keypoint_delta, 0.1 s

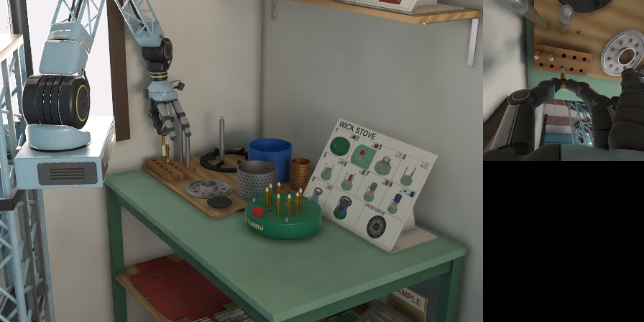R -270 740 2340, 4 100 -4, 63 -5 -77, 5, tips 0 -16 175, 30 110 169, 0 13 177, -30 110 169. Base. Camera 1717, 0 34 94, 100 -1 0

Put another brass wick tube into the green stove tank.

R540488468504500495496501502t500507497i500493504m500489495r500495503 B500500500
